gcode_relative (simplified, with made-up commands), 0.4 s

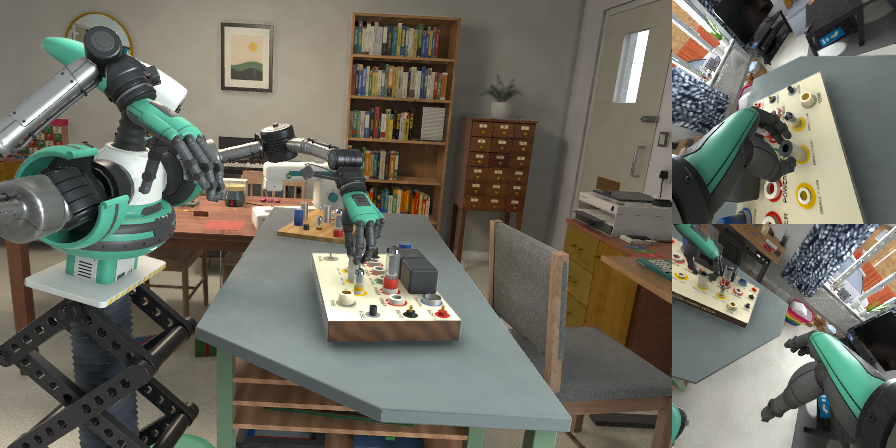R 342 -327 289, 1 0 -100, 100 0 1, 96, tips 15 -12 123, 21 106 124, 4 106 125, -13 107 122, -28 104 102. L 587 -8 109, -1 -1 -100, -57 82 0, 29, tips 14 -26 124, 24 -69 125, 6 -69 125, -10 -43 56, -22 -42 51. Base. Camera 684 -1038 433, -13 96 -24, 99 15 5

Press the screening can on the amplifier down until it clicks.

T2 G91 G1 X2.3 Y-0.3 Z15.4 A0.0 B0.0 C0.0 S24.4
T2 M100 (thumb) 0.8 -2.5 -0.1
T2 M100 (index) -1.0 2.6 0.0
T2 M100 (middle) 0.0 2.9 0.0
T2 M100 (ring) 0.2 2.9 9.5
T2 M100 (little) 0.6 2.2 8.8
